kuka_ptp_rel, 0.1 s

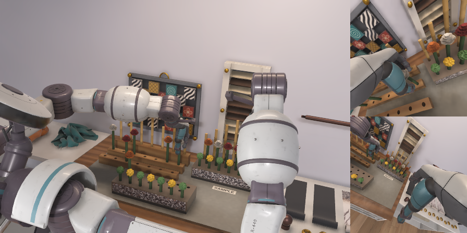R joints -34 83 116 107 95 -98 10, 489 -627 371, 0 0 -100, 100 0 0, 119, tips 21 -14 152, 30 130 154, 6 130 155. L joints 136 -1 -92 77 63 -85 84, 812 -273 136, 0 0 -100, -100 -7 0, 44, tips 21 -26 153, 33 -90 154, 9 -90 154. Torso joints 287. Base. Camera -540 -725 860, 87 31 -38, 36 -93 5

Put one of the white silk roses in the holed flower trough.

R: PTP_REL {A1 0.03, A2 -0.07, A3 0.04, A4 0.12, A5 0.03, A6 -0.03, A7 0.04}
L: PTP_REL {A1 -0.09, A2 0.10, A3 -0.03, A4 0.21, A5 -0.12, A6 0.01, A7 0.14}
L: GRIP(44.0)
